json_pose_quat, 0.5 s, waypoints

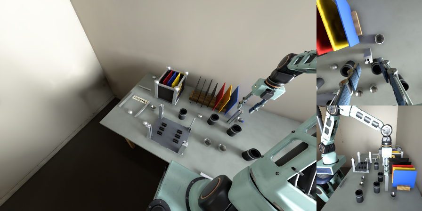R 560 -114 197, 0 0 -100, 3 -100 0, 52. Base. Head 28 52. Camera -13 170 698, 54 29 -79, 47 -88 0
{"arm": {"position": [0.560, -0.114, 0.197], "rotation": [0.000, -1.000, -0.015, -0.002], "gripper": 0.052}, "base": [0.000, 0.000, 0.000], "head": [0.488, 0.908]}

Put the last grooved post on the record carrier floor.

{"arm": {"position": [0.569, -0.112, 0.146], "rotation": [-0.002, -1.000, -0.019, -0.004]}}
